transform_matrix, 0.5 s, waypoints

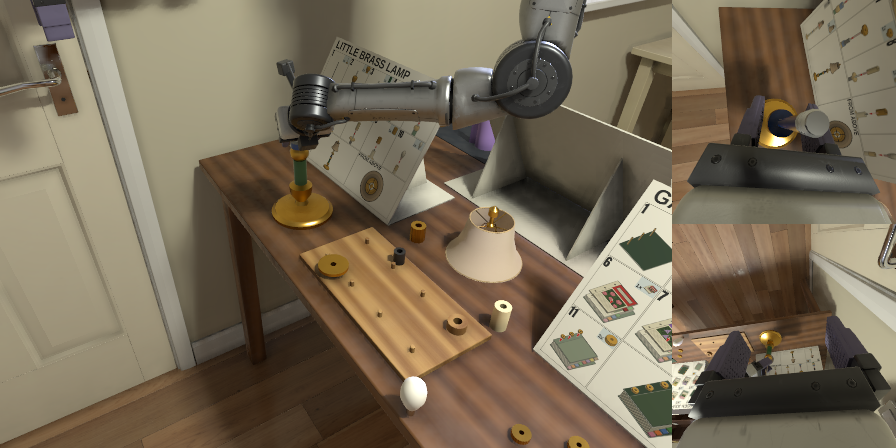R 633 -225 408, 0 0 -100, 0 -100 0, 94. L 283 -82 184, -20 -72 -67, -96 27 0, 46. Base. Camera 688 705 615, -43 -68 -59, -85 53 0
right matrix: 1.000 0.000 0.000 0.633 0.000 -1.000 0.000 -0.225 0.000 0.000 -1.000 0.408; gripper: 0.094
left matrix: -0.180 -0.964 -0.197 0.283 -0.644 0.267 -0.717 -0.082 0.744 -0.003 -0.668 0.184; gripper: 0.046
base: 0.000 0.000 0.000

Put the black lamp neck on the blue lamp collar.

left matrix: -0.215 -0.948 -0.235 0.289 -0.633 0.318 -0.706 -0.015 0.744 -0.003 -0.669 0.186
